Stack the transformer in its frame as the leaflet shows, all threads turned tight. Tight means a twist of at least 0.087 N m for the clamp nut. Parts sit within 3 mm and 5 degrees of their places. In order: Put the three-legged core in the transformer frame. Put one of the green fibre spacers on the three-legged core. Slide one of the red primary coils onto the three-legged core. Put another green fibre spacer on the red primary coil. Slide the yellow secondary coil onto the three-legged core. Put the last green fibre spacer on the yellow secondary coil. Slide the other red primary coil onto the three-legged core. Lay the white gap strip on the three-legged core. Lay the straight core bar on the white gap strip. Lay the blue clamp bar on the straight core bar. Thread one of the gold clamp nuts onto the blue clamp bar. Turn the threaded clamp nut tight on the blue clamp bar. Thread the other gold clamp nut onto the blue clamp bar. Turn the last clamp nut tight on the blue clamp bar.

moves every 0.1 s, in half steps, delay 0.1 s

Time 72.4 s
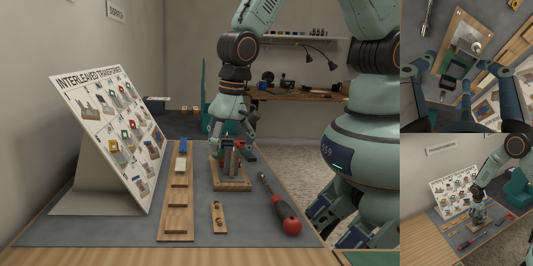C518 R516560397492600501400492496070t500431646i526515647m474515646e568426414

R502474507
R506450518
R516440543
R525444568
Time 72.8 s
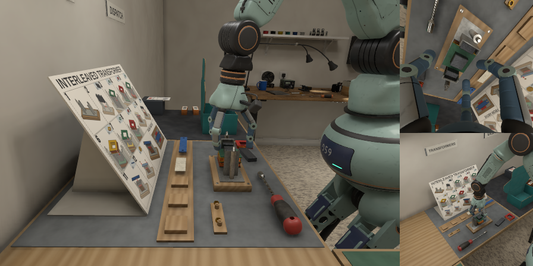C518 R517551402492600501400492495072t500430646i526515647m474515646e574420418

R531460586
R533480592499502498500
R534498595
R534510597
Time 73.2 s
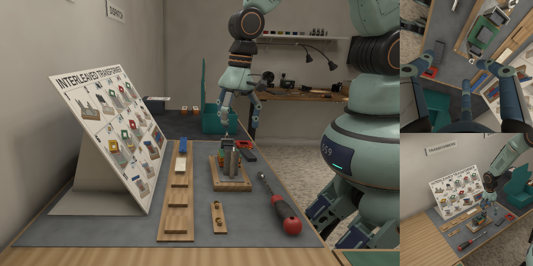C518 R524545419492600500400492496072t500430646i526515647m474515646e581415425

R534522595501500496500
R533532591
R530546588502502499500
R528556579
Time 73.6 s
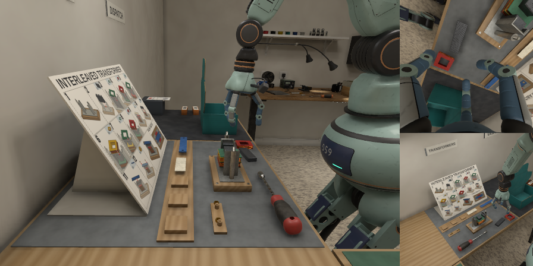C518 R532552442494600500400494497072t500430646i526515647m474515646e580415434

R524564563500502498500
R515566547
R508554527
R503538511
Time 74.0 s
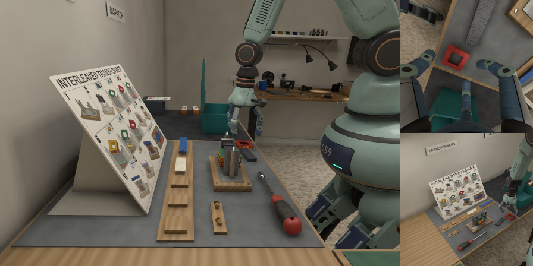C518 R535565452495600499400495498072t500430646i526515647m474515646e570422441

R501522502
R502514500
hold
hold
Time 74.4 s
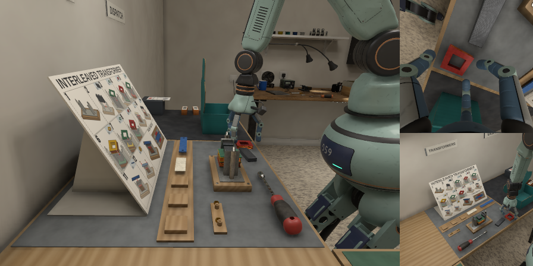C518 R536569453495600500400495498072t500430646i526515647m474515646e567425442

hold
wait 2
R498508500
R498516501
R498520501
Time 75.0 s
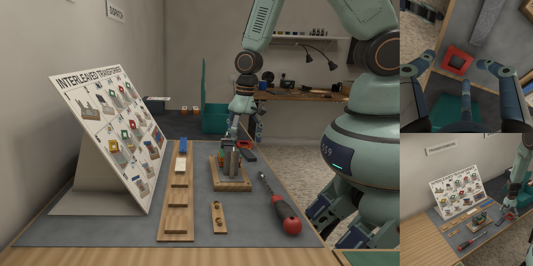C518 R536569453495600500400495498072t500430646i526515647m474515646e567425442

R498518500
R500510498
R500504500
hold
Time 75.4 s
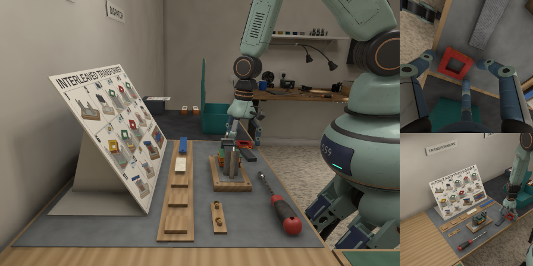C518 R535573453495600500400495498072t500430646i526515647m474515646e564428443

R500500500
Rt500511501i495497500m504498501
Ri497498501
Rt500510501i497498501
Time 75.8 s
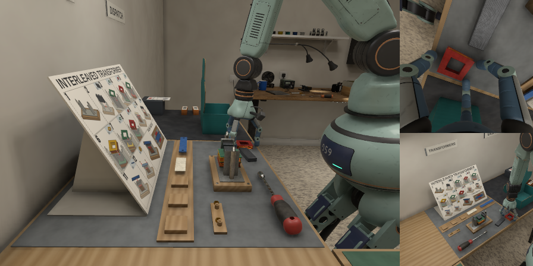C518 R535573453495600500400495498065t500435647i524514647m475514647e564428443

Rt500508500i496498501m504498501
Rm504498501
Rt500505499i496497500
Rt500505498i495497499m504498500
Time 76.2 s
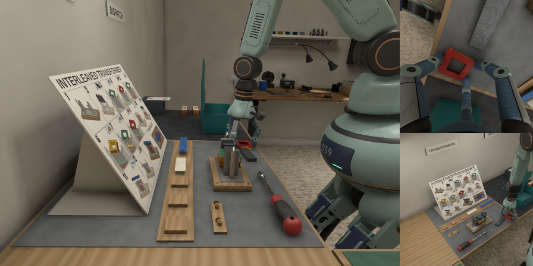C518 R535573453495600500400495498054t500444647i521513649m479512648e564428443

Ri495496499m504497500
Rt500506499
Rt500507500i496495499m504496499
Rt500508501
Rt500507502i497495499
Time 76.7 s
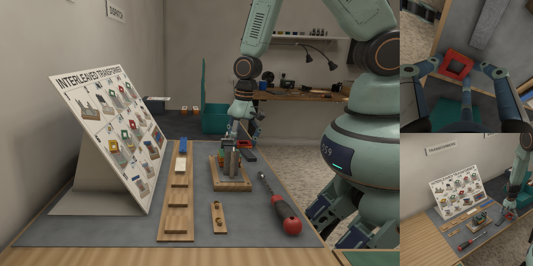C518 R535573453495600500400495498050t500445646i519512649m481511649e564428443

hold
R500498500
R500480500
R499460494
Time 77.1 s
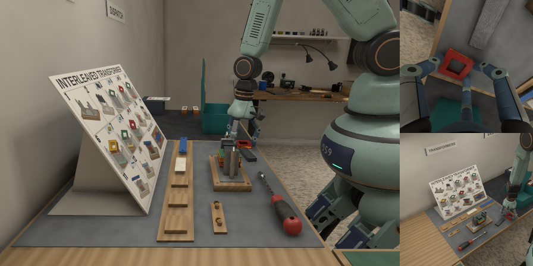C518 R535573453495600500400495498050t500445647i519512649m482511649e564427443

R494440476
R484430455
R476430437500498500500
R473436424500498502500
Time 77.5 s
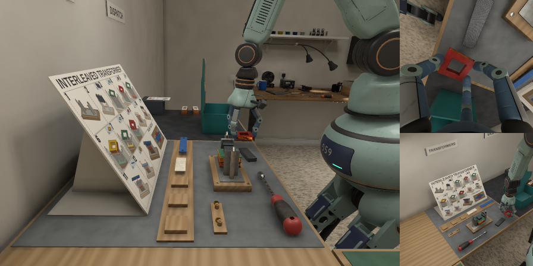C518 R533559446495600500400495498050t500445647i519512649m482512649e576418436

R469444414
R468452410500498502500
R466460405
R466468403
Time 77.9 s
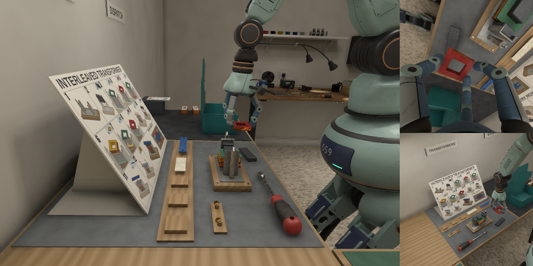C518 R527549429493600500400493496050t500445647i519512649m482512649e581414430

R466478403
R465488401500498502500
R468508410
R475528426498498501500
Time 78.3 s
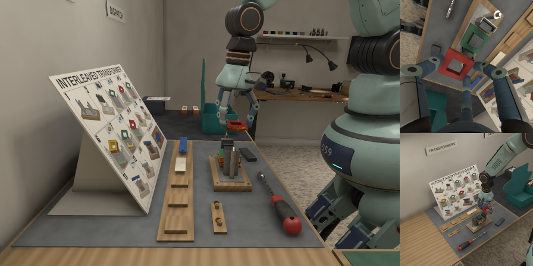C518 R520543408493600501400493495050t500445647i519512649m482512649e580415422

R484536457
R494534484
R499524498500500502500
R500514500
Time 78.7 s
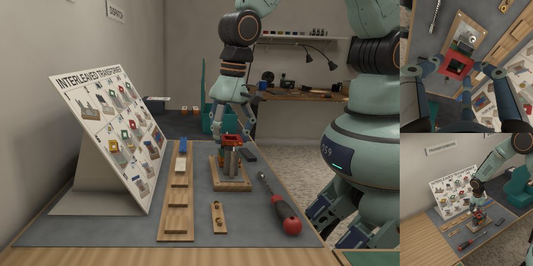C518 R516550397492600500400492495050t500445647i519512649m482512649e574421416

R502506500
hold
hold
hold
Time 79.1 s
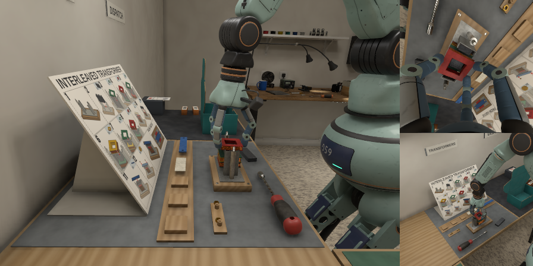C518 R516552397491600500401491495050t500445647i519512649m482512649e573421416

hold
R498500500499500498500
R498502501497500497500
R498504501497500497500
R500504500499500496500
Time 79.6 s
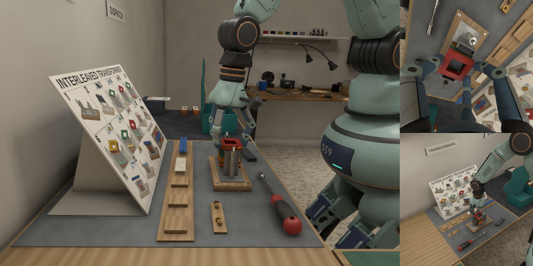C518 R516552397492600499400492495050t500445647i519512649m482512649e572422416

R500508500
R500512500
R500516500
R500518500
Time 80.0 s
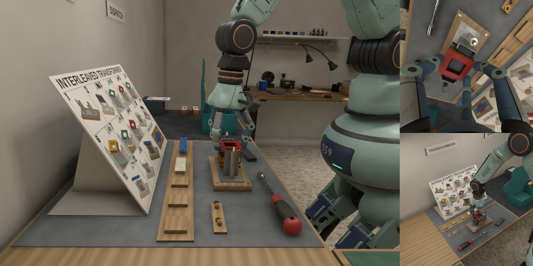C518 R516555397494600498400494495050t500445647i519512649m482512649e570424416

R500514500
hold
hold
hold
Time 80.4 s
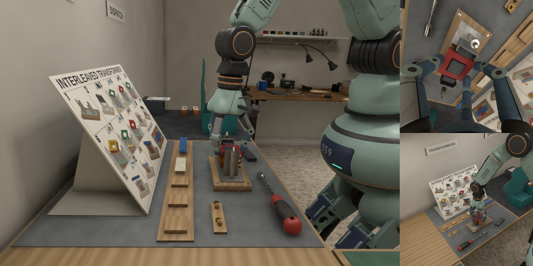C518 R516557397494600498400494495050t500445647i519512649m482512649e569425416

Rt500499500i500497500m500498500
Rt500492501i513505503m487506503
Rt500484501i528515503m468517503
Rt500480500i537521501m459523500
Rt500482498i538523495
Ri528517493m474515493
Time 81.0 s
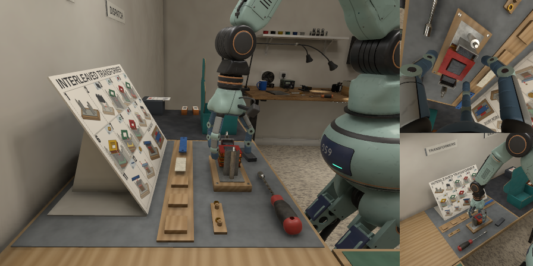C518 R516557397494600498400494495099t500429649i543524653m455526653e569425416

Rt500495499m485509495
Rt500499500
Rt500499500i503501499
hold
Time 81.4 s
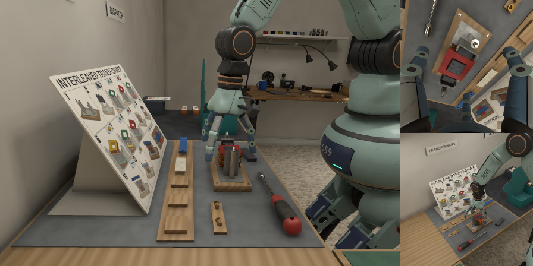C518 R516557397494600498400494495142t500419647i570541647m430540647e569425416

hold
R500490500t500513500i489494500m510494500
R498480501t500512500
R491478502t500510499i490495499m509495499
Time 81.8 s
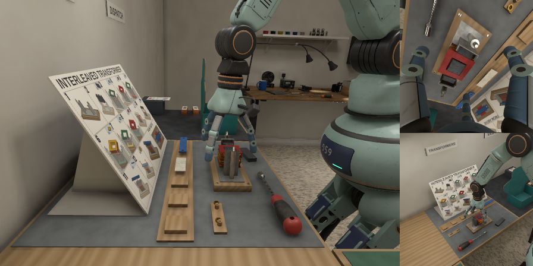C518 R516556397494600498400494495142t500421647i568539647m432539647e569424416

R487482503t500506499i491495499m509495499
R483488504t500506500i490494500m510495500
R478492507t500506500i489493500m510494500
R476494506t500506500i489493500m511494500
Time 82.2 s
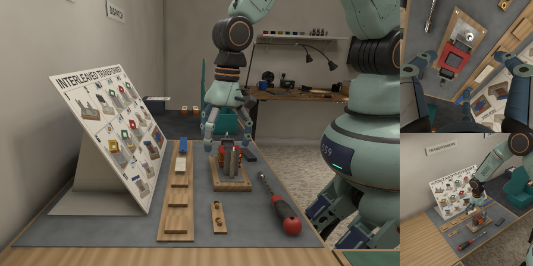C518 R513552398494600498400494495112t500434647i554532646m446531647e570423417

R476496504500500498500t500507500i489494500m510494500
R478498505t500508500i489494498m510494499
R476500506t500509500i489494494m510494495
R476502506500502500500t500509500i490494491m510494492
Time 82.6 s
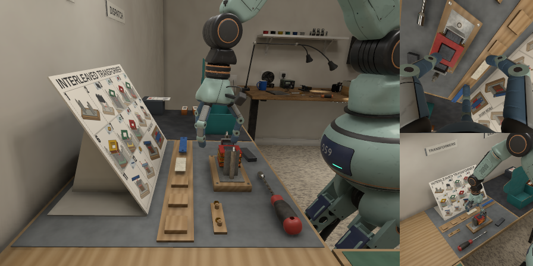C518 R507551399495600499400495495083t500444647i539523645m460523646e567425417

R476502504t500509500i490494489m511494488
R478504505t500511496i496498494m504497494
R478504505500500498500t500512492i497498495m504498494
R476504506t500512489
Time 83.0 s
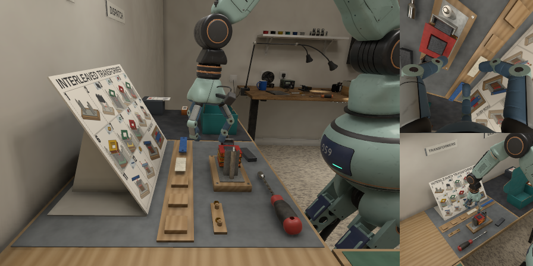C518 R502552401496600499400496496058t500457644i528517635m471517635e564428418

R476508506t500509492i499499499m501499499
R478508505t500505500i496498498m504498498
R478508505500500500500t500497503i500501500m500500499
R480510505500500498500t500500499i501501500
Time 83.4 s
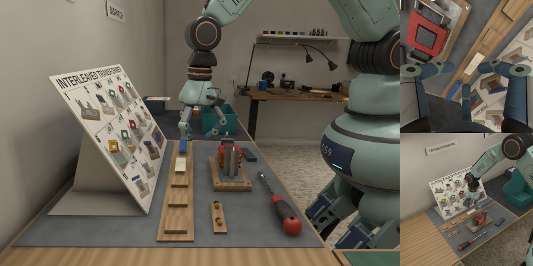C518 R497553402497600499400497496046t500467637i526515632m474515632e561431418

R480512505t500502496i501500500m499500500
R480514505t500503498i496497499m504498499
R481514504t500501497i501500501m500500501
R483516504t500500498i501501501
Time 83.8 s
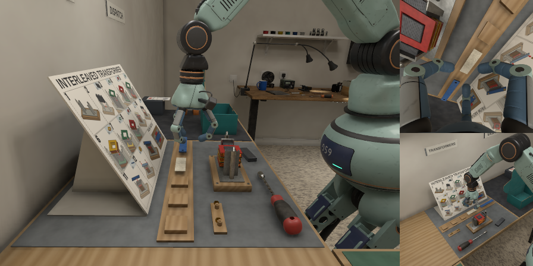C518 R494556403498600499400498496046t500468635i526515632m474515632e558434418

R483518504500500498500m498501501
R483518504t500500499
R487520503
R489520503500502500500
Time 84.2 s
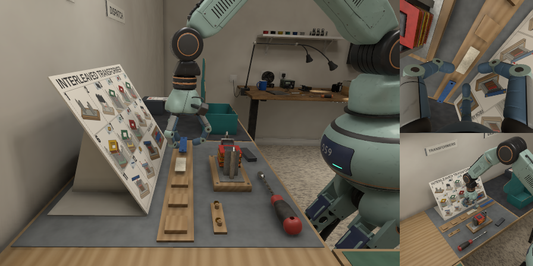C518 R489560404499600499400499496047t500468633i527516633m473516633e554440418

R491522504
R491522502
R494522501502500499500
R496522501
